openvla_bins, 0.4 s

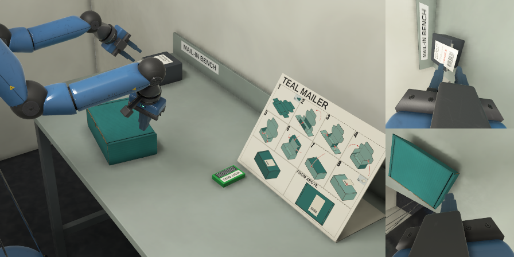R -142 -12 1706, -15 62 77, 87 45 -19, 0. L -214 -273 2130, 59 39 71, -60 79 6, 30. Base. Camera 1055, 1 -84 -54

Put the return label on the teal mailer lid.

128 128 128 128 128 128 4 145 152 152 128 126 127 82 128 128 128
